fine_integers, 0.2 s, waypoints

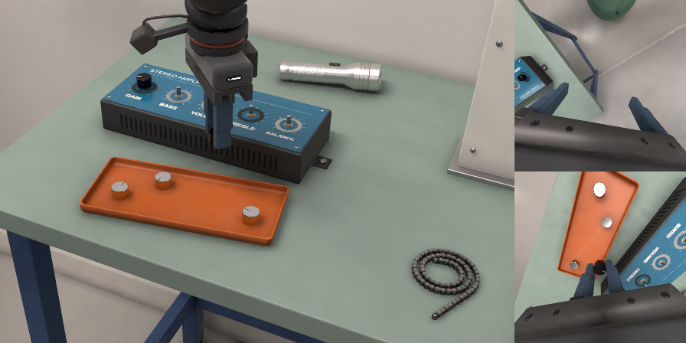R 761 -430 95, 0 0 -100, 0 100 0, 21. L 640 35 226, 0 0 -100, 0 100 0, 110. Camera 507 -1171 616, 31 74 -60, 93 -36 3
76136,-43017,9478,-30,31380,62,2107,63986,3549,22641,2,-31403,-23,11000

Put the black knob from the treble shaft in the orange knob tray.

74243,-45079,6489,-23,31398,15,0,64022,3548,22615,-1,-31411,-11,11000
